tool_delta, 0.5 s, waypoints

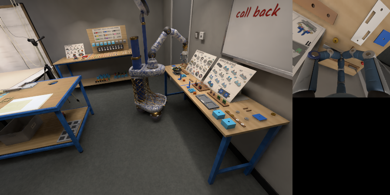R 512 564 1838, 1 100 2, -17 -1 99, 6, tips 0 -10 133, 10 6 133, -10 6 133. Base. Camera 1392, -5 53 85, 100 9 0

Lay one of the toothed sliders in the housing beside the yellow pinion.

R651404480501502502494t500506496i490495492m511494492 B500500500
